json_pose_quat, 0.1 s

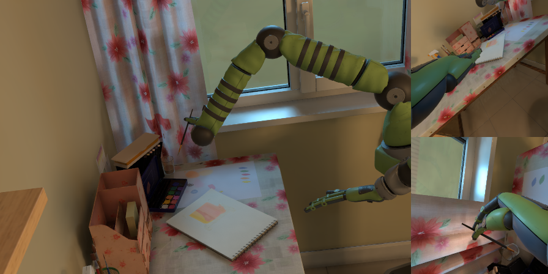R 318 -913 224, -13 -99 -7, -82 15 -56, 2, tips 15 31 146, 23 47 143, 6 48 144. L 385 -188 120, 10 -19 -98, -47 86 -21, 31, tips 63 -122 85, 27 -162 112, 4 -174 118. Camera 1421 435 1125, -57 -66 -49, -70 70 -14
{"right": {"position": [0.318, -0.913, 0.224], "rotation": [0.360, 0.300, -0.667, 0.580], "gripper": 0.002, "thumb": [0.015, 0.031, 0.146], "index": [0.023, 0.047, 0.143], "middle": [0.006, 0.048, 0.144]}, "left": {"position": [0.385, -0.188, 0.120], "rotation": [0.024, -0.248, 0.963, -0.103], "gripper": 0.031, "thumb": [0.063, -0.122, 0.085], "index": [0.027, -0.162, 0.112], "middle": [0.004, -0.174, 0.118]}}

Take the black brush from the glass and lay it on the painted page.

{"right": {"position": [0.329, -0.858, 0.218], "rotation": [0.325, 0.267, -0.740, 0.526], "gripper": 0.000, "thumb": [0.016, 0.043, 0.146], "index": [0.021, 0.040, 0.140], "middle": [0.006, 0.042, 0.141]}, "left": {"thumb": [0.062, -0.122, 0.085]}}
